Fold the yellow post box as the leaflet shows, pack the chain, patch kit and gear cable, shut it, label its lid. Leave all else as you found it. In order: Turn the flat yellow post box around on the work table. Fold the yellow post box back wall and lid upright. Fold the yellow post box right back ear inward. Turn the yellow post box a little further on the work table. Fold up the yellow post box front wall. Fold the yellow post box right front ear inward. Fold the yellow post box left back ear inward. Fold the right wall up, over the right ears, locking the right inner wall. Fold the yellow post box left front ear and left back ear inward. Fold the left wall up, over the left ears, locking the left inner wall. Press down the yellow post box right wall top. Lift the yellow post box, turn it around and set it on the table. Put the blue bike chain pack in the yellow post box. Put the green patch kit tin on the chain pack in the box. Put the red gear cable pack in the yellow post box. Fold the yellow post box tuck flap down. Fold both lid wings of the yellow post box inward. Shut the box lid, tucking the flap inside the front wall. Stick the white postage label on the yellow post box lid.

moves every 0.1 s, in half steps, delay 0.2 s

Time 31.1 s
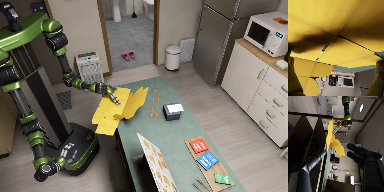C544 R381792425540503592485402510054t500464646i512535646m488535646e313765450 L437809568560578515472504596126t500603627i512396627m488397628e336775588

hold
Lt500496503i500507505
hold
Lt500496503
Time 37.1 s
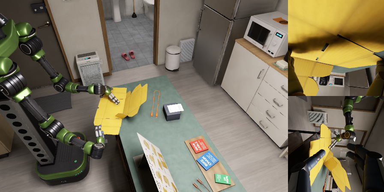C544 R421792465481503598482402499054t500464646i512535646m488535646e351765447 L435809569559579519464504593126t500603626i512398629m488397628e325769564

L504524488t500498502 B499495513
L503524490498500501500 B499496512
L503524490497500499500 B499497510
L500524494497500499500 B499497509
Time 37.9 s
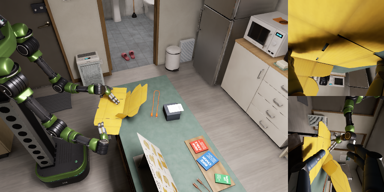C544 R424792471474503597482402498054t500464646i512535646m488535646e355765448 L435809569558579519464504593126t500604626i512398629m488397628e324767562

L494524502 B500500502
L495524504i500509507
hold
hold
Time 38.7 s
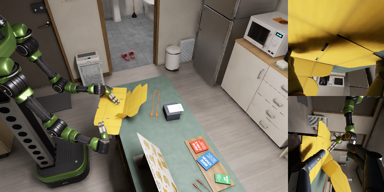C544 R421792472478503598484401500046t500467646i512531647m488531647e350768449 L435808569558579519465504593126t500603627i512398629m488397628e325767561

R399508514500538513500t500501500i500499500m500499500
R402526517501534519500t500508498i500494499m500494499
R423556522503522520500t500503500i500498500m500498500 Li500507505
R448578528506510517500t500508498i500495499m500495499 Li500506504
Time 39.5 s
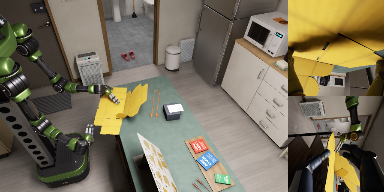C544 R400804479505500600499400500031t500476645i512524646m488524646e319775461 L435808569558579518465504593126t500603627i512400630m488397628e325767561

R514508591 Li500503502
R514504578 Lt500499501i500503502
R509502552 Li500502502
Li500502502
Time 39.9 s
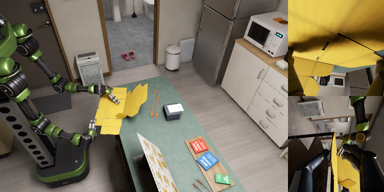C544 R402806495504500600500400500034t500474646i512525647m488525647e318775462 L435808569558579518465504593126t500603627i512400630m488397628e325767561

Li500502501
Li500501501
hold
hold
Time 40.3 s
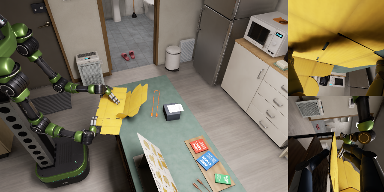C544 R403807500505500600500400500034t500474646i512525647m488525647e317775463 L435808569558579519464504593126t500603627i512399630m488397628e325767561

R500502500t500505500i500495500m500495500 Li500501501
R501504502
R501504502t500505500i500494500m500494500 Li500500499
R501504502t500505500i500494500m500494500
R501504502t500505500i500494500m500494500
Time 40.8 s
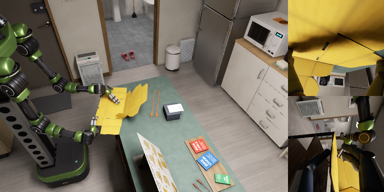C544 R403807500505500600500400500025t500479646i512521647m488521647e318775463 L435808569558579519464504593126t500603627i512399630m488397628e325767561

R501504502t500505500i500494500m500494500 Li500498499
R500504504t500505500i500494500m500494500
R500504504t500505500i500494500m500494500 Li500498499
R499506503t500505500i500494500m500494500
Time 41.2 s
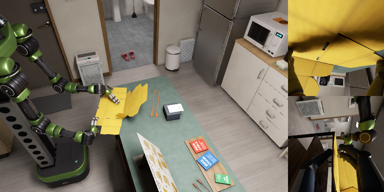C544 R404808500505500600500400500011t500485646i512513647m488513647e318775462 L435808569558579519464504593126t500603627i512397629m488397628e325767561

R501504502t500505500i500494500m500494500
Rt500505500i500494500m500494500
Rt500506500
R498500501t500504498i500497498m500497498
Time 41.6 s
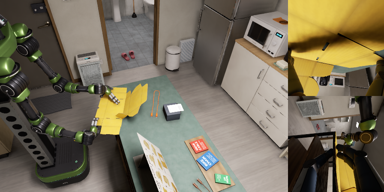C544 R404809501505500600500400500001t500490646i512508647m488508647e318775462 L435808569558579519464504593126t500603627i512397628m488397628e325767561

Rt500509495i500492496m500492496 L494502502i500501500
R502500499500496500500t500514492i500488494m500488494 L494502500500496500500
R507500495500494500500t500515492i500487494m500487494 L490502502500494500500
R515500488498490501500i500487494m500486494 L487502499500490500500
R519500482497486499500 L484502497501486497500
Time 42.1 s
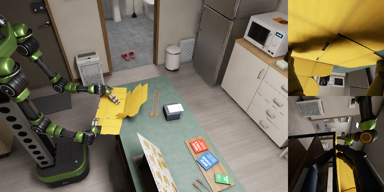C544 R405809500503500600500400499000t500492645i512507647m488507647e320775462 L435808569558579520463504593126t500603627i512398629m488397628e325767561

R528498477499482498500 L480502497501480497500
R533498475500480500500 L476502494502478499500
R538500475500478500500 L474502493500476500500i500499499
R540500475500476500500 L476502492500474500500
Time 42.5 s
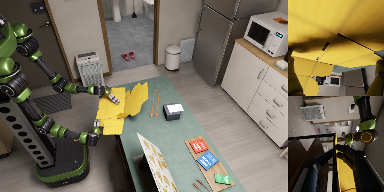C544 R409809497494500600500400500000t500492645i512506647m488507647e330774460 L432808568556579525455504589126t500603627i512399629m488397628e325767560

R540500477500474500500 L475502490500474500500
R540498477498476501500 L475502490502474499500
R535498481498478501500 L477502489502478499500i500499499
R531498484497482499500 L480502492502480499500
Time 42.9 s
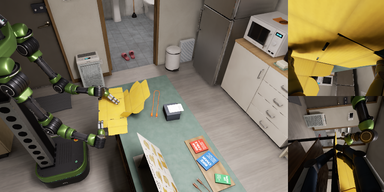C544 R415809493479499598500400499000t500492645i512506647m488507647e345770456 L429808566552579532443504582126t500603627i512398629m488397628e327766558

R522498490499488498500 L483502495500486500500
R515498494500492500500 L488502496500490500500t500499500i500499498
L491502499
R502498499 Li500498498
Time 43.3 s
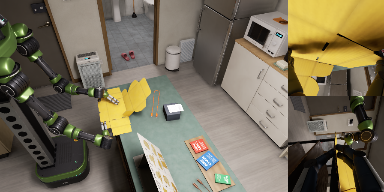C544 R420809490471500596500400500000t500492645i512506647m488507647e355766454 L426808565549579537436504576126t500603627i512398629m488397628e328765557

hold
Lt500502498
L496504501501498497500i500497497
Lt500503497
Lt500504497
hold
Rt500507497i500493497m500493497 L496494500t500490507i500509505m500510506
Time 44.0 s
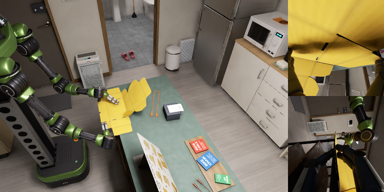C544 R420809490470500595500400500000t500492645i512506647m488507647e356765454 L426808565548579538435504576126t500602628i512398629m488397628e328765557

Rt500499500i500499500m500499500 L494476500t500486510i500513509m500514509
Rt500499500i500502500m500501500 L496468495500500500500i500513509m500513508
Rt500498500i500503500m500503500 L503472490501502502500t500489507i500512508m500511507
R497496503t500497500i500504500m500504500 L515480477498508507500t500489508i500509506m500512508
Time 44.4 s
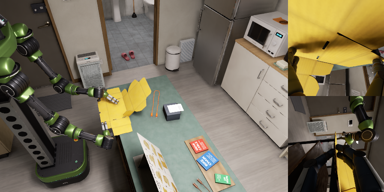C544 R420809490470500595500400500001t500490645i512507647m488508647e356765454 L426806565548579537435504576126t500592634i512409636m488409636e328765557

R494494507t500492500i500508500m500509500 L529488464495516515500t500488508i500514508m500512508
R491492510t500484500i500516500m500516500 L541492451492524518500t500488507i500513506m500512506
R490492512t500478500i500522499m500522499 L551492441491528522500t500487505i500513505m500512504
R488492513t500482500i500520499m500519499 L554492438489530523500t500494503i500503502m500504502
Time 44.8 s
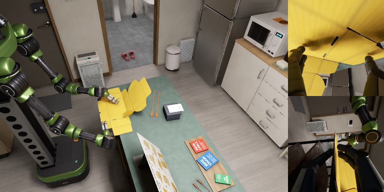C544 R420809491470500595500400500017t500482645i512516647m488516647e355766455 L430804559545583532441502581126t500579643i512423645m488423645e333762554

R488492513i500513500 L554492439489530523500t500479506i500515505m500516505
R489492510 L551492443489528523500t500496501i500504501m500504501
R489492510 L549492448491528521500t500488502i500512502m500511502
R490492512 L544492452492524518500t500481502i500516502m500516502
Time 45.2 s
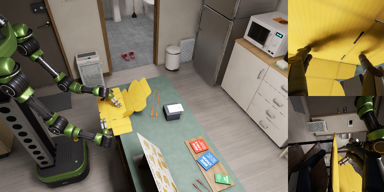C544 R418808493470500595500400500053t500464645i512535647m488535646e353767456 L440803548537591519456499590111t500563649i512435649m488436649e345753550

R488492513 L540492458491522516500t500503499i500498499m500498499
R488490513 L531494467492518514500t500513496i500490497m500490497
R490490512 L520496480495512508500
R490492512 L509502490498506505500
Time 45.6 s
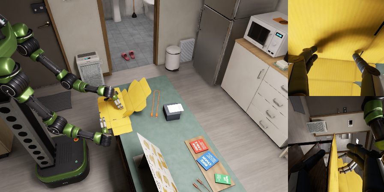C544 R417806495470500595500400500054t500464645i512535647m488535646e350768456 L447802540530595510468499595107t500562649i512438649m488438649e354743546

R490492512 L503510497
R488492513 L499518498
R490490512 L496524501
R490490512 L496524501
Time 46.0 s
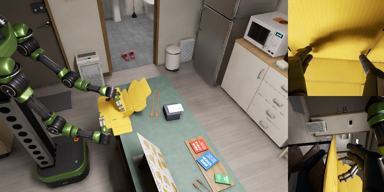C544 R415805497470500595500400500054t500464645i512535647m488535646e348769457 L449804538527596509471499596121t500570646i512432647m488432647e357739545

R489492510 L496532501
R493496509 L496534501
R498498505
hold
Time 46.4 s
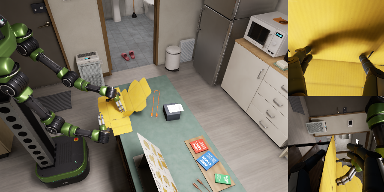C544 R413804498470500595500400500054t500464645i512535647m488535646e347769458 L449805538529596506471503596122t500570645i512431646m488431647e357739546

Li500500501
Li500500502
hold
hold
Lt500498501
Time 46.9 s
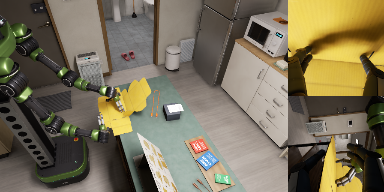C544 R413804499470500595500400500054t500464645i512535647m488535646e347770458 L449805538529596505472503596123t500571645i512432646m488431647e358739546

R504502500
R506502500 Li500499501
hold
hold
Lt500497501
